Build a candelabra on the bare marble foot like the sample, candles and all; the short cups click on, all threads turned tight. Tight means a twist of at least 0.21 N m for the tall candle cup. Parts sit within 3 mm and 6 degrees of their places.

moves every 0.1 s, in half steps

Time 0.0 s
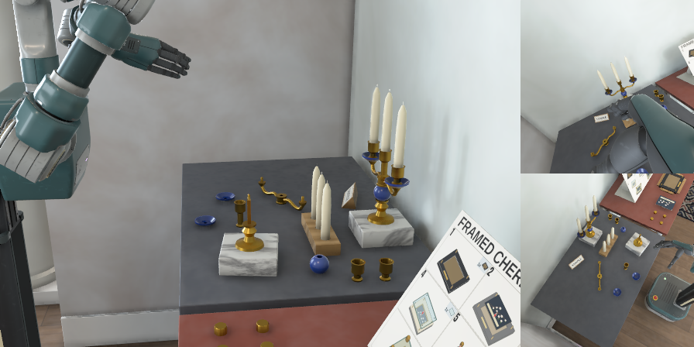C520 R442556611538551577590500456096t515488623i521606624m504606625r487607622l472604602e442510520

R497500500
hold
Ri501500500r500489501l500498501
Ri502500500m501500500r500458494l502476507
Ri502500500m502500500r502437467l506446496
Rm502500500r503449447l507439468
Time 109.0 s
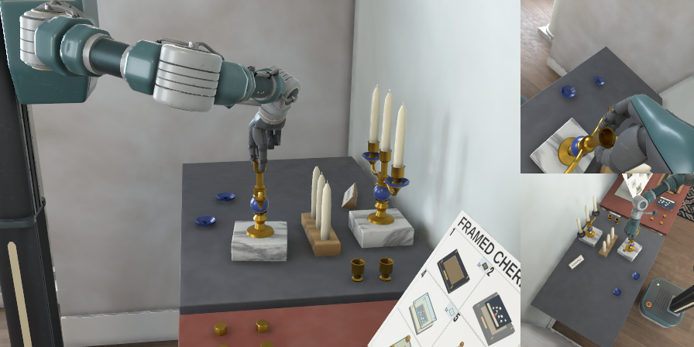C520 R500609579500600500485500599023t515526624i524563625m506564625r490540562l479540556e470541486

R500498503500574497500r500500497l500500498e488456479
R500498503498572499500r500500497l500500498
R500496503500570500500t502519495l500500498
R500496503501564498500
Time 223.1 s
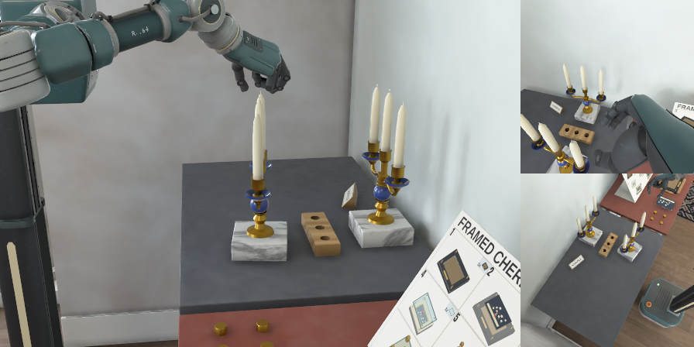C520 R499554534498582558600496508037t515521625i523573625m506573625r490540566l479539560e414533451

done
